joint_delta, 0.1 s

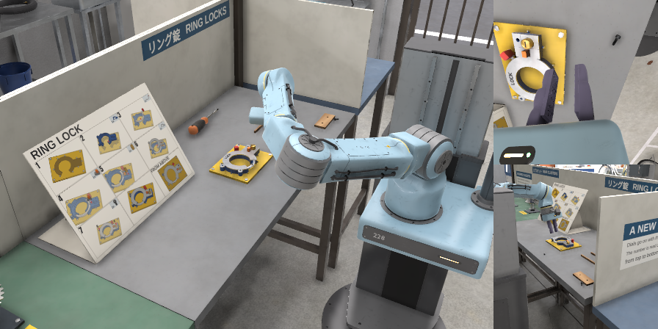R joints 25 76 -103 124 42 88 167, 78 -408 957, -31 -9 -95, -30 96 0, 22. Torso joints 497. Camera 1214 113 1679, -73 -40 -55, -48 88 0

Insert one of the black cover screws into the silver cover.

R554498485510439654477500
